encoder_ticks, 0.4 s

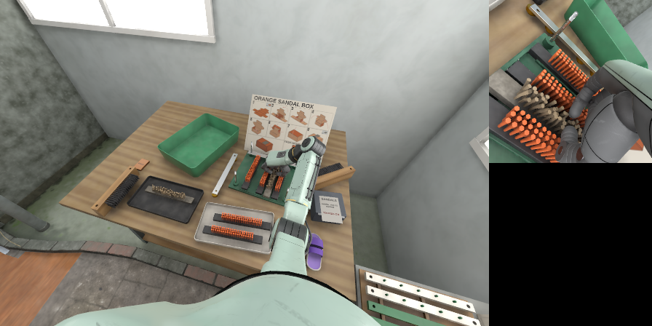R joints -6 37 71 38 -97 -85, 688 189 53, 15 4 -99, -11 99 2, 6, tips 22 38 128, 24 73 130, 8 53 80, -13 50 71. Torso joints 605. Base. Head 28 48. Camera 99 37 784, 59 31 -74, 47 -88 0
1982,2464,2851,2486,946,1080,6,22,38,128,24,73,130,8,53,80,-13,50,71,605,0,0,2048,2366,2593

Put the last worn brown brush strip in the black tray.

1982,2430,2922,2486,909,1108,0,23,51,122,26,61,125,8,54,76,-14,52,68,605,0,0,2048,2366,2593
